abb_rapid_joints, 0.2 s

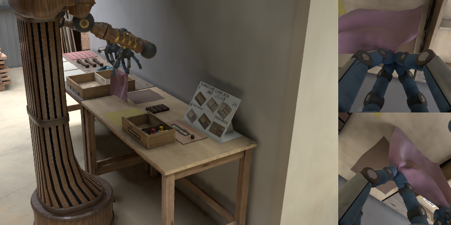R joints 17 63 -93 110 59 -96 1, 530 95 1116, 9 0 -100, 0 100 0, 0, tips 0 -8 180, 116 0 177, 0 11 181, -116 0 177. L joints 76 72 -108 128 64 -73 12, 531 268 1115, 15 -20 -97, -70 67 -25, 1, tips 0 12 179, 13 -1 179, 1 -8 182, -10 1 181. Torso joints 598. Base. Camera -839 -2602 2045, 50 77 -39, 84 -54 1
T_ROB_R: MoveAbsJ [17.4,63.2,-92.8,109.5,58.6,-96.3,0.6], vmax, fine, tool0;
T_ROB_R: g_MoveTo 0.0;
T_ROB_R: Set_thumb [0.0,-8.1,180.3];
T_ROB_R: Set_index [116.0,0.0,176.7];
T_ROB_R: Set_middle [0.0,10.7,181.0];
T_ROB_R: Set_ring [-115.8,-0.3,177.3];
T_ROB_L: MoveAbsJ [75.9,72.1,-108.1,128.1,64.2,-73.0,11.9], vmax, fine, tool0;
T_ROB_L: g_MoveTo 0.9;
T_ROB_L: Set_thumb [0.0,12.4,178.6];
T_ROB_L: Set_index [13.4,-1.2,178.5];
T_ROB_L: Set_middle [1.4,-8.0,181.8];
T_ROB_L: Set_ring [-9.7,1.2,180.8];
Set_torso [598.5];
Set_base [0.0,0.0,0.0];

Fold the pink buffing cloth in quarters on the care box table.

T_ROB_R: Set_thumb [0.0,0.8,175.6];
T_ROB_R: Set_index [115.7,0.0,176.9];
T_ROB_R: Set_middle [0.0,-2.9,173.5];
T_ROB_R: Set_ring [-116.2,-0.3,176.8];
T_ROB_L: g_MoveTo 0.0;
T_ROB_L: Set_thumb [0.0,3.6,173.7];
T_ROB_L: Set_index [-0.2,0.0,170.6];
T_ROB_L: Set_middle [-0.5,10.9,170.8];
T_ROB_L: Set_ring [7.8,0.0,170.2];
Set_base [0.1,0.0,0.0];
